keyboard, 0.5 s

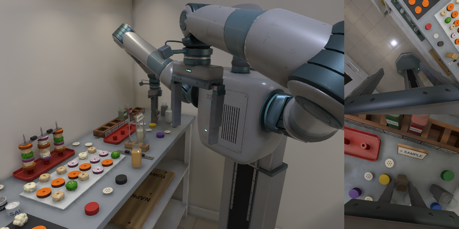R -101 499 1458, 0 100 -1, 23 1 97, 43. L 60 233 566, 0 100 0, -61 0 79, 128. Base. Camera 563, 1 32 95, 100 -2 0

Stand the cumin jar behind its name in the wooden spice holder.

R> a30 r54 w43 e2 x8
